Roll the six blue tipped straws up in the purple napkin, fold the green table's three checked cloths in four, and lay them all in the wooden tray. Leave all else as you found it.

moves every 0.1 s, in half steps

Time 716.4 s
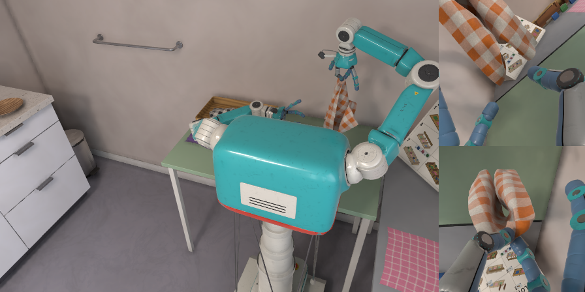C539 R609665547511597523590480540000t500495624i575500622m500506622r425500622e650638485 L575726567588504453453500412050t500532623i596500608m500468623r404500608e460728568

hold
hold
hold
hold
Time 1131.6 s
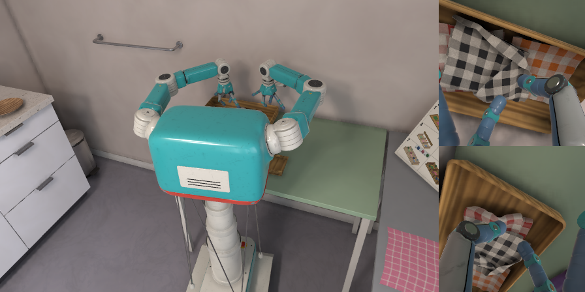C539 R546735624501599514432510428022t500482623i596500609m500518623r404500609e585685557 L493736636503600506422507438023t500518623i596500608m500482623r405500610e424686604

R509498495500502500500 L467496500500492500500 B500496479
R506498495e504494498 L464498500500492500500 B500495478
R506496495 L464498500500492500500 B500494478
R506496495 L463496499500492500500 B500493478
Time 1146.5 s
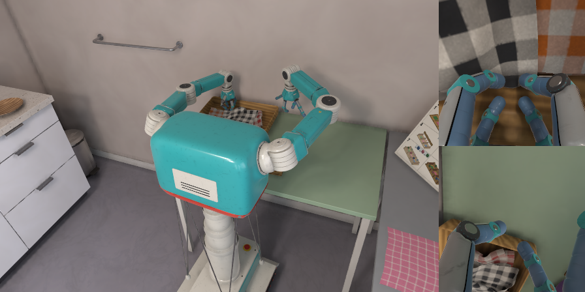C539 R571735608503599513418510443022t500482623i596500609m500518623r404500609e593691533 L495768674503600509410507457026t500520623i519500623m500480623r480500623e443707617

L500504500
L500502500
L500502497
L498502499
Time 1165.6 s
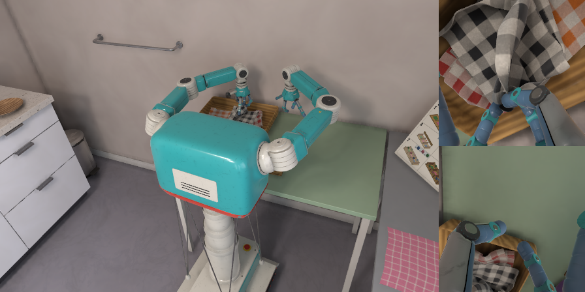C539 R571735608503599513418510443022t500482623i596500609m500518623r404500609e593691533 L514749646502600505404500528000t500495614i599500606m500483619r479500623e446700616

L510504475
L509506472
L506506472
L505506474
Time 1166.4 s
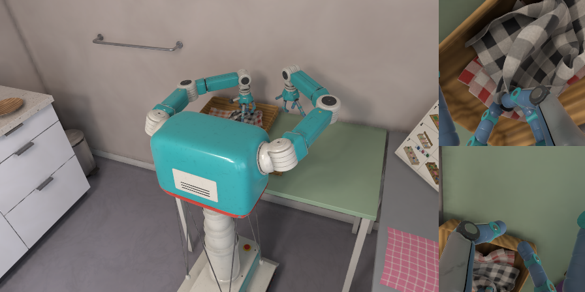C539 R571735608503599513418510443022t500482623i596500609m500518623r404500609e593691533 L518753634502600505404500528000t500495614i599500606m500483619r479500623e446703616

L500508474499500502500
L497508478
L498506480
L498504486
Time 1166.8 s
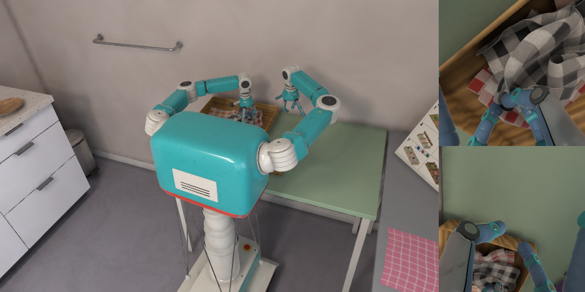C539 R571735608503599513418510443022t500482623i596500609m500518623r404500609e593691533 L518755629501600504404500528000t500495614i599500606m500483619r479500623e445704616

L499500492
hold
hold
Rt500499500
R497496500t500491500m500509500
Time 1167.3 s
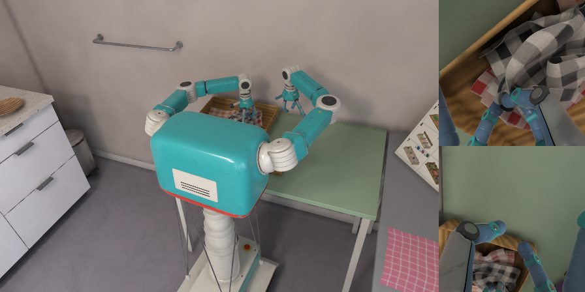C539 R571735608503599513418510443023t500481623i596500609m500518623r404500609e593691533 L518756628501600504404500528000t500495614i599500606m500483619r479500623e445705616

R498496503499502502500t500483500m500517500
R495494506t500477500m500524500
R493494509500502503500t500474500m500527500
R490494513499504504500t500478500m500524500
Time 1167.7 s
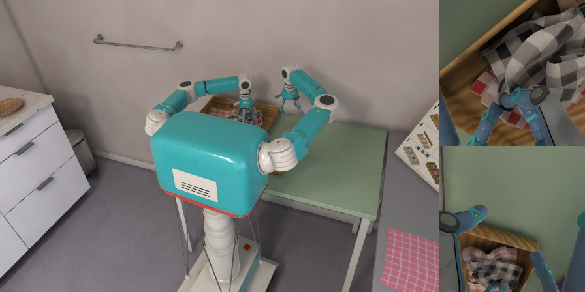C539 R570734609502599513417509444069t500458624i596500609m500540624r404500609e591691534 L518756628501600504404500528000t500495614i599500606m500483619r479500623e445705616

R492494514499504504500m500516499
R491494515499504504500
R491494515499504504500
R492494514498504503500
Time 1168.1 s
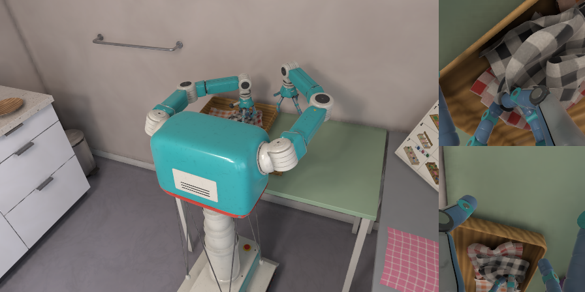C539 R568734613498599511415504447098t500444624i596500609m500556623r404500609e588691537 L518756628501600504404500528000t500495614i599500606m500483619r479500623e445705616

R490494513498504503500
R492492514499504504500
R492492514500504503500
R492494514500506503500
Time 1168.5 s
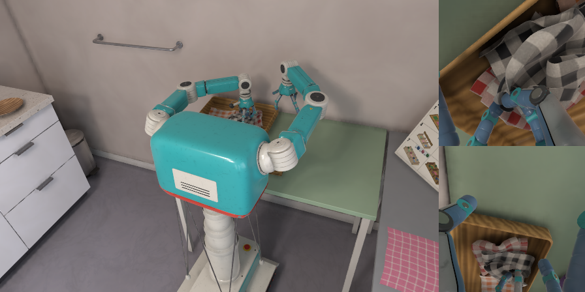C539 R566733617496599510413502450099t500444624i596500609m500556623r404500609e583690540 L518756628501600504404500528000t500495614i599500606m500483619r479500623e445705616

R490494513499506504500
R492494514499504504500
R492494514499504504500
R492492514498504503500
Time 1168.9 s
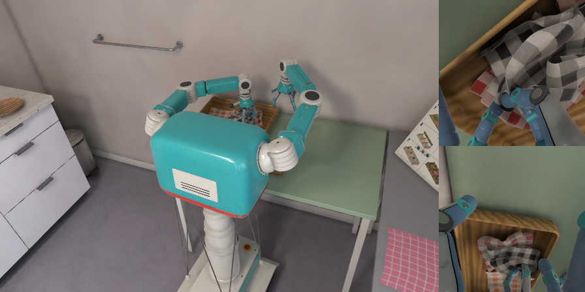C539 R564732620493599509412498453099t500444624i596500609m500556623r404500609e579690544 L518756628501600504404500528000t500495614i599500606m500483619r479500623e445705616

R492492514498504503500
R491494515499504504500
R492494514500504503500
R492494514500504503500
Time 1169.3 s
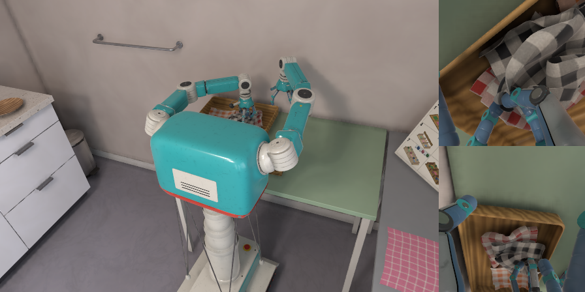C539 R563731624490599508410495456099t500444624i596500609m500556623r404500609e572689547 L518756628501600504404500528000t500495614i599500606m500483619r479500623e445705616

R491494511
R494494508499502502500
R496494505499502502500
hold
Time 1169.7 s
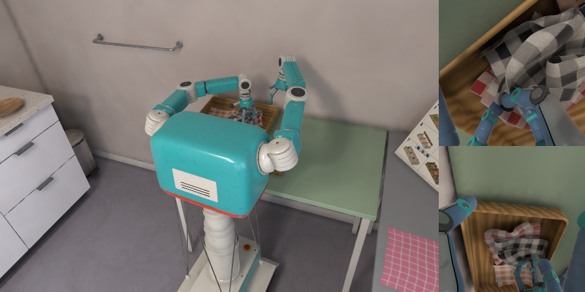C539 R562731626489599508410493457099t500444624i596500609m500556623r404500609e565688550 L518756628501600504404500528000t500495614i599500606m500483619r479500623e445705616

hold
hold
R502498491502502501500 L498488499501500498500
R504500485503502502500 L497478500504498498500
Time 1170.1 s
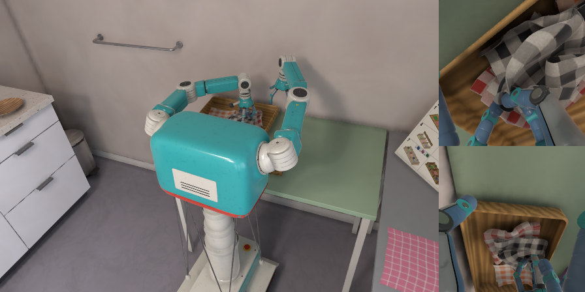C539 R562731625488599508410493458099t500444624i596500609m500556623r404500609e567689549 L517754628502600505404500528000t500495614i599500606m500483619r479500623e445704616

R508500476503504502500 L496466502504496498500
R509498469505504504500 L495456504505494496500
R511498463504504505500 L492450504505494496500
R515500458504506505500 L492446504505494496500
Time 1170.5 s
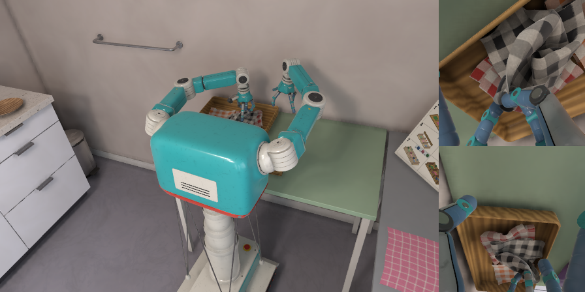C539 R564731618486598512408492461099t500444624i596500609m500556623r404500609e581691542 L516745629504600509403502524000t500495614i599500606m500483619r479500623e443700617

R512502459505506506500 L494444505508494496500
R512500459505506506500e556508457 L494442505508494496500e493464502
R512500459505506506500 L492442504506494495500
R511502460505506506500 L492442504506494495500
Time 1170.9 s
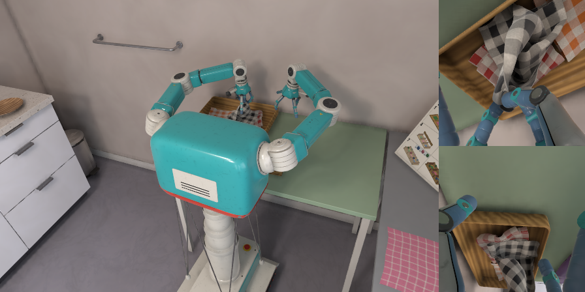C539 R567732609482597517407489465099t500444624i596500609m500556623r404500609e594694532 L515733631507599515402504519000t500495614i599500606m500483619r479500623e440693618

R508502463504506508500 L493444502506492495500
R507502465504506508500 L494444501506492495500
R507502465504508508500 L494442501508492493500
R506502466503508510500 L494444501506490492500
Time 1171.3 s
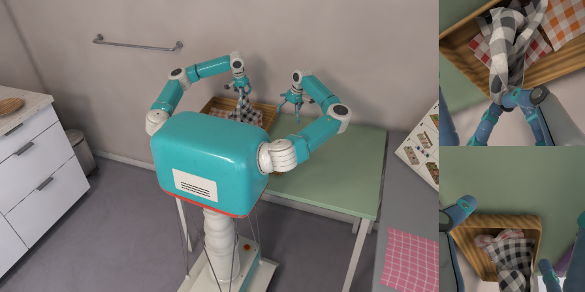C539 R568733602478595521406485470099t500444624i596500609m500556623r404500609e601697524 L514721632511597520401508513000t500495613i599500606m500482619r479500623e438687618

R506504466501508511500 L496444499506490492500
R504506468501508511500 L494442498506492492500
R503504467503508510500 L494442498508492493500
R503502467503510510500 L496442499508490493500
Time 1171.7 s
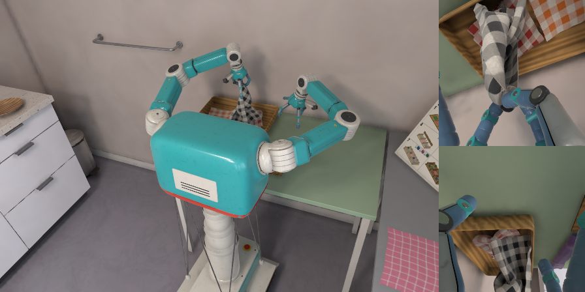C539 R569734596472593524406479474099t500444624i596500609m500556623r404500609e607700516 L513711632514596525401513508000t500494613i599500606m500482619r479500623e437682618

R504504468503510512500 L496442499506490492500
R504504468503508512500 L494442501506492492500
R503504467503508510500 L494442501509492492500e492470494
R504504468503508510500 L494444498509490492500e493468492
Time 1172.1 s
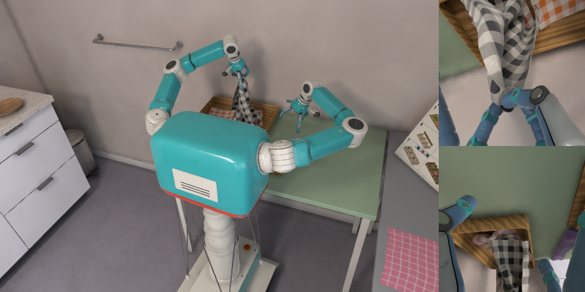C539 R570736588466589529406471481099t500444624i596500609m500556623r404500609e611702507 L512697633519593532402520501000t500494613i599500606m500482619r479500623e436676616

R503504470503508510500 L494448498506490492500e498474493
R502504474501508508500 L496454499505492494500e498478493
R502500481502506507500 L497464500504494495500
R502500484 L497474500502496497500
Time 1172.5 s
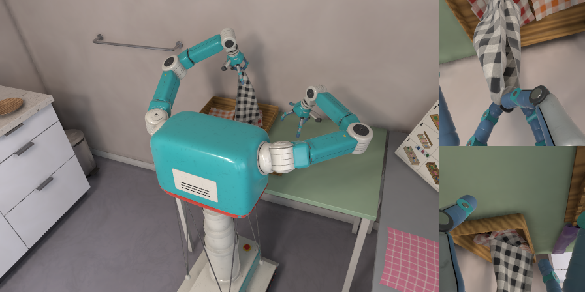C539 R571737584463587532407466485099t500444624i596500609m500556623r404500609e614704499 L512689633521591536403524496000t500494613i599500606m500482619r479500623e435670615

R500500490500502503500 L498484499
hold
hold
hold
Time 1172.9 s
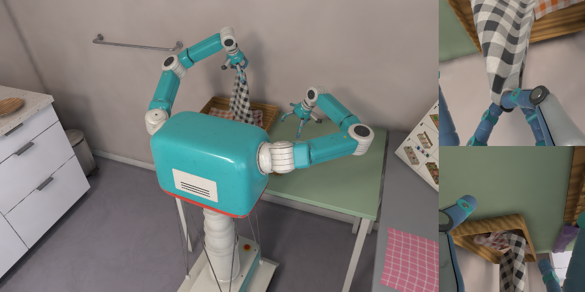C539 R571737583462586533408464486099t500444624i596500609m500556623r404500609e614704498 L512687633521591537403524496000t500494613i599500606m500482619r479500623e435670615

R498492499 L500492497
R498484499e499496502 L500482497e504498501
R498470499e496490502 L498470496e506490502
R500458497e493482502 L498460496503500500500e506478502
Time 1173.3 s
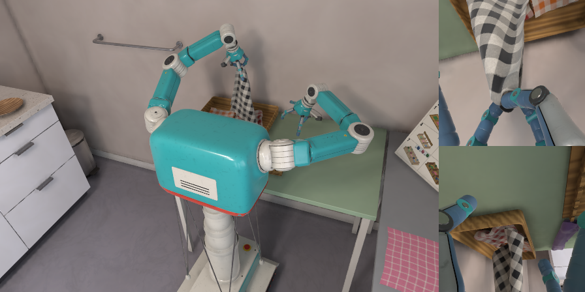C539 R571733583462586533408465486099t500444624i596500609m500556623r404500609e614703498 L512683633521591537403524496000t500494613i599500606m500482619r479500623e436668615

R500450497e493476502 L500450497e507470498
R500446497e495472504 L498446499e510466497
R500448500e495468504 L498446499e508464496
R498456499e495470504 L500454497e505466496
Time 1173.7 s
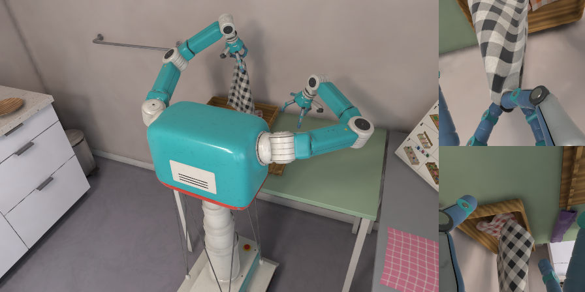C539 R571722583462586533408465486099t500444624i596500609m500556623r404500609e613697499 L512672633521590537403524496000t500494613i599500606m500482619r479500623e438661614

R498462499e496472502 L500462497e504470498
R500464497e497472500 L498464499e503472500
R500460497e497472500 L498460499e503470500
R498458499e496470502 L500458497e504468498
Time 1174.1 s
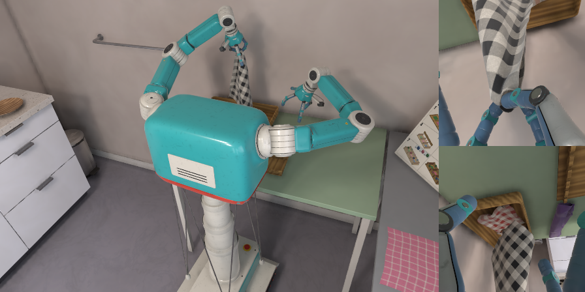C539 R571714583462586533408464486099t500444624i596500609m500556623r404500609e612690499 L512663633521590537403524496000t500494613i599500606m500482619r479500623e438654613

R498462499e496470502 L500462497e503470500
R498462499e496470502 L498460499e503468500
R498460499e496470502 L498460499e503468500
R498458499e496470502 L498458499e506468499
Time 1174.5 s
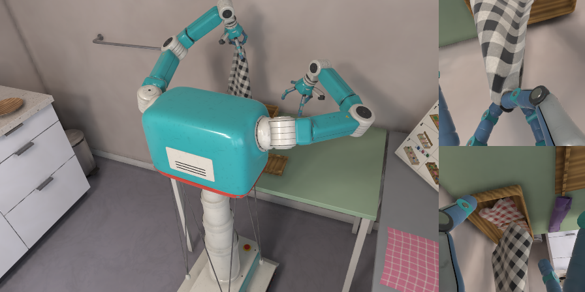C539 R571705583462587533408464486099t500444624i596500609m500556623r404500609e611683500 L512655633521590537403524496000t500494613i599500606m500482619r479500623e439647613

R500458497e496472502 L500458497e506470499
R500466497e494476501 L500466497e504476501
R498478499e494484501 L498478499e503486502
Re496496502 Le503498502
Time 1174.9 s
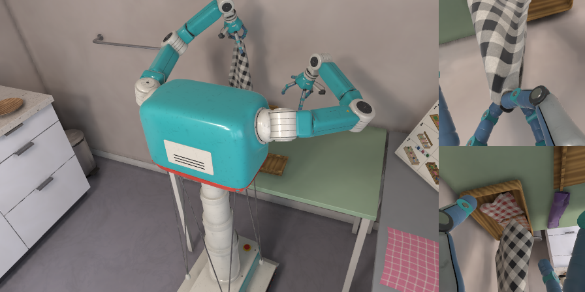C539 R571700583462586533408464486099t500444624i596500609m500556623r404500609e610678500 L512650633521590537403524496000t500494613i599500606m500482619r479500623e440641613

hold
hold
L500494497500500500500
hold
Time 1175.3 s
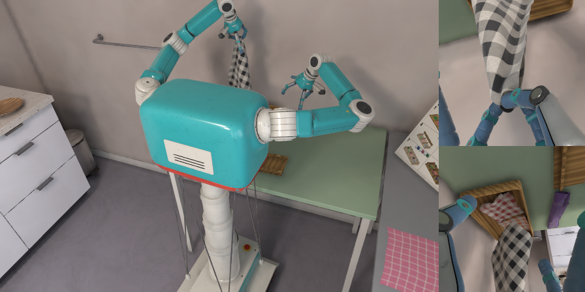C539 R571700583462586533408464486099t500444624i596500609m500556623r404500609e610679500 L512650633521590537403524496000t500494613i599500606m500482619r479500623e440642613

R500496497
hold
hold
hold
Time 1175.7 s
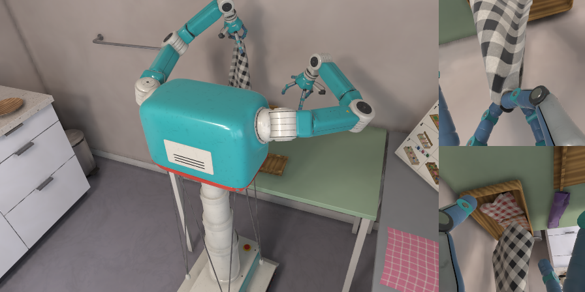C539 R571700583462586533408464486099t500444624i596500609m500556623r404500609e610679500 L512650633521590537403524496000t500494613i599500606m500482619r479500623e440642613

hold
hold
hold
hold
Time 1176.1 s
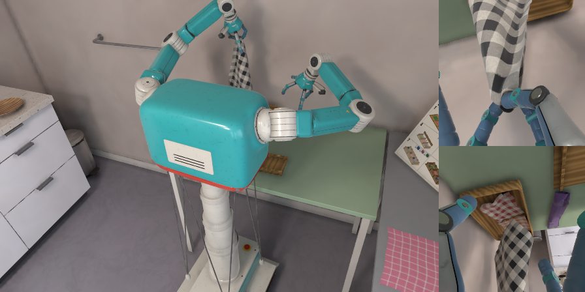C539 R571700583462586533408464486099t500444624i596500609m500556623r404500609e610679500 L512650633521590537403524496000t500494613i599500606m500482619r479500623e440642613

hold
hold
hold
hold
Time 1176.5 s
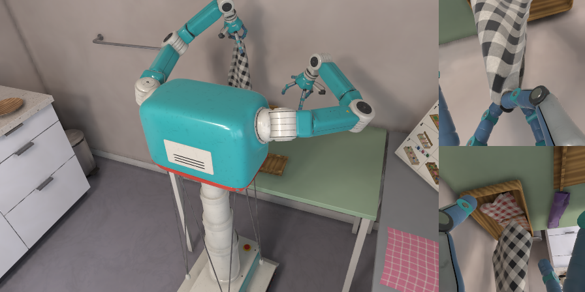C539 R571700583462586533408464486099t500444624i596500609m500556623r404500609e610678500 L512650633521590537403524496000t500494613i599500606m500482619r479500623e440642613

hold
hold
hold
hold
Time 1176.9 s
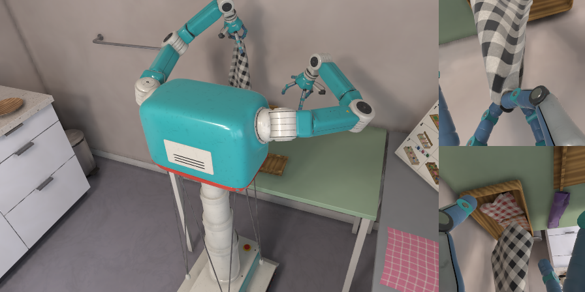C539 R571700583462586533408464486099t500444624i596500609m500556623r404500609e610678500 L512650633521590537403524496000t500494613i599500606m500482619r479500623e440642613

hold
hold
hold
hold
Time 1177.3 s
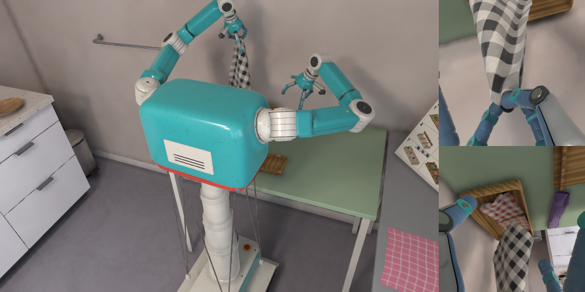C539 R571700583462586533408464486099t500444624i596500609m500556623r404500609e610678500 L512650633521590537403524496000t500494613i599500606m500482619r479500623e440642613

hold
hold
hold
hold
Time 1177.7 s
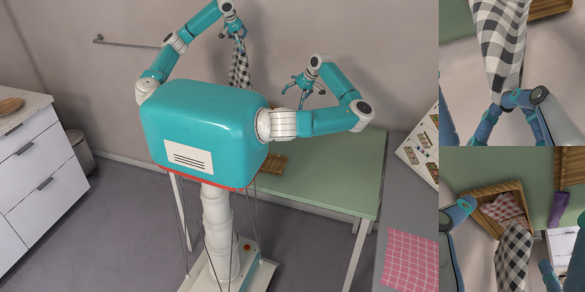C539 R571700583462586533408464486099t500444624i596500609m500556623r404500609e610678500 L512650633521590537403524496000t500494613i599500606m500482619r479500623e440642613

hold
hold
hold
hold
hold
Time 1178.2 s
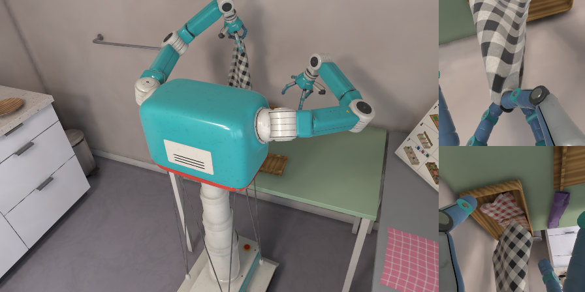C539 R571700583462586533408464486099t500444624i596500609m500556623r404500609e610678500 L512650633521590537403524496000t500494613i599500606m500482619r479500623e440642613

hold
hold
hold
hold
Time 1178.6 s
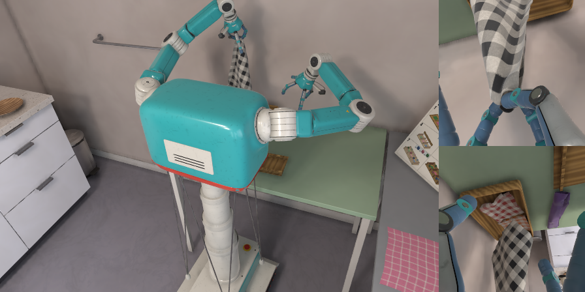C539 R571700583462586533408464486099t500444624i596500609m500556623r404500609e610678500 L512650633521590537403524496000t500494613i599500606m500482619r479500623e440642613

hold
hold
hold
hold
Lt500498498r494500499
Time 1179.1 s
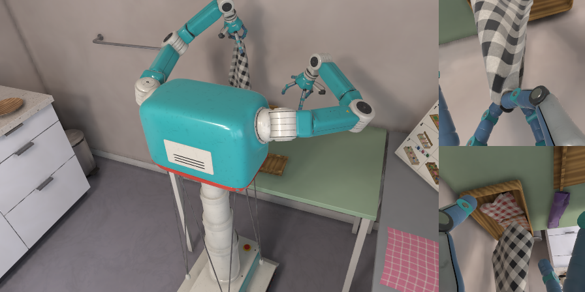C539 R571700583462586533408464486099t500444624i596500609m500556623r404500609e610678500 L512650633521590537403524496000t500494613i599500606m500482619r479500623e440642613

Lr491500501
Lr488500503
Lr488500502
Lr488500502
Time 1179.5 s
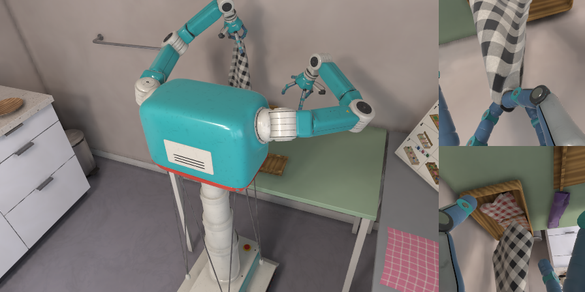C539 R571700583462586533408464486099t500444624i596500609m500556623r404500609e610678500 L512650633521590537403524496000t500495613i599500606m500483619r466500625e440642613

Lr488500501
Lm500510495r488500501
Lr488500500
Lr488500499
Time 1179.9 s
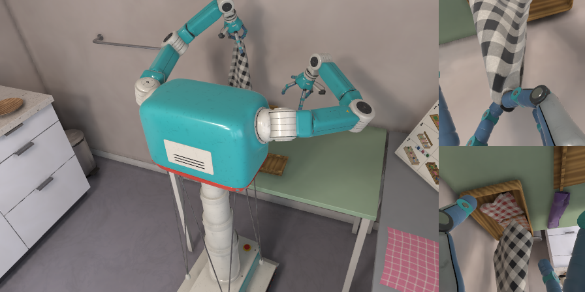C539 R571700583462586533408464486099t500444624i596500609m500556623r404500609e610678500 L512650633521590537403524496000t500495613i599500606m500483619r454500626e440642613

Lr488500499
Lr488500498
Lr488500498
Rt500506499m500495500 Lr488500497
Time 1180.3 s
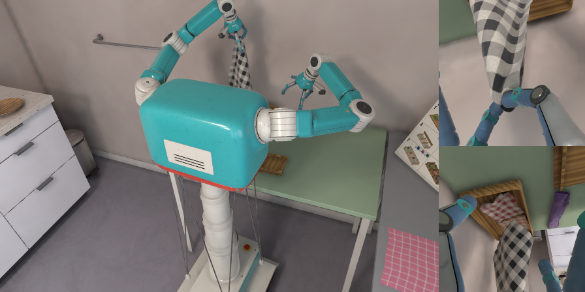C539 R571700583462586533408464486098t500444624i596500609m500556623r404500609e610678500 L512650633521590537403524496000t500495613i599500606m500483619r437500625e440642613

R497498498502498501500t500514499m500488500 L500496497498496499500r488500496
R497500498t500512500m500487500 L501496496497492498500r488500496e494490498
R494502498504496501500m500488500 L499498494496486495500r488500495
R492502497508496503500m500488500 L498496496496482492500r488500495e488482499
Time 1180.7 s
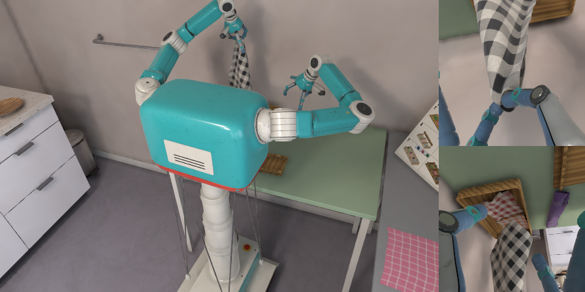C539 R570700583461586533408464484073t500457623i596500609m500544623r404500609e610680499 L512650632521591537404526490000t500495613i599500606m500483619r425500620e440640613

R492502497508494503500t500502500m500488500 L499496494493480492500r489500494e487478497
R492502497509494502500t500508500m500488500 L501496493492476491500r489500493e490480497
R491504498509494502500t500512500m500495500 L501498493493474489500r490500494e490482497
R493504499509496505500t500512500m500495500 L499496494493476489500e490482497
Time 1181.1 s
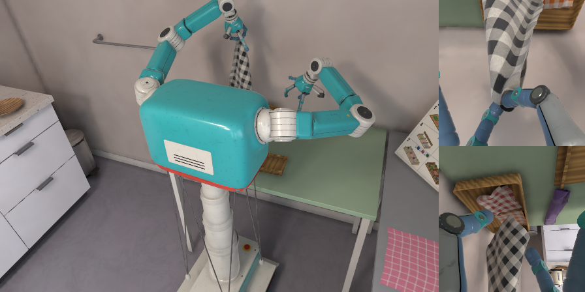C539 R569702583458583537410464478053t500464624i596500609m500531623r404500609e610682497 L512650632520591536409532472000t500495613i599500606m500483619r412500613e438636613

R491504498509496505500t500503499m500494499 L499496494492476491500r495500497e491480495
R492504497508494503500t500508497i498500501m500483495r502500502 L501496493492476491500r496500497e491480495
R492506497508494503500t500504499i500500499m500497499r500500499 L501498493493476489500r496500497e491482495
R491504498509494505500t500511498i499500501m500491497r502500501 L499496494493476489500
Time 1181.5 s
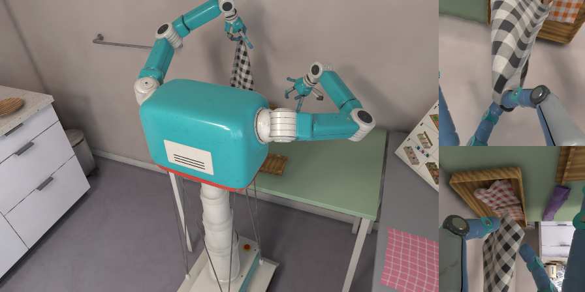C539 R567703583453578541412462471034t500474622i593500611m500521621r405500610e610685495 L512650631521592534420536452000t500495613i599500606m500483619r405500609e436631612

R491504498509494505500t500499502i502500498m500507503r498500498 L499496494492476491500
R492504497508496503500i503500497r498500498 L501496493493476492500
R492504497509494502500i503500497r498500498 L501498493495476491500
R492504497509494502500t500498500i502500498r498500498 L499496494493476489500
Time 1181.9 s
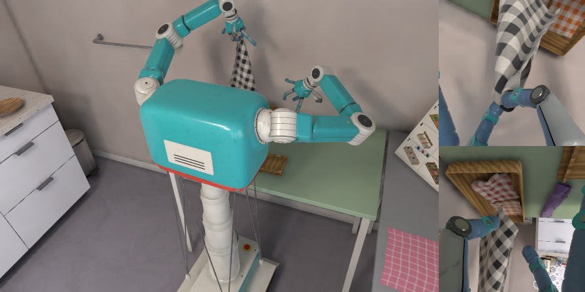C539 R565705583450575544414463465040t500473623i593500612m500527623r408500612e609688493 L513650630521592533433538436000t500495613i599500606m500483619r404500608e436631611

R491504498509496505500r498500498 L499496494492476491500
R491504498509494505500i502500498m500501500r496500496 L501498493492476491500
R492504497508494503500i502500498 L501498493495476491500
R491504498508494503500i504500496 L499498494495476491500
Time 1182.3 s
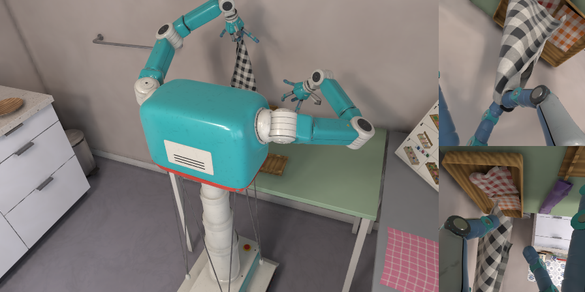C539 R564706583446570546417463459042t500473623i591500613m500528623r408500612e609691491 L513650629521592532449538423000t500495613i599500606m500483619r404500608e436632612

R490506497508494503500 L498496493492476491500
R491504498509496505500 L501496493492476491500
R491504498510494503500 L501496493493476492500
R491504495512494501500 L499498494493476492500
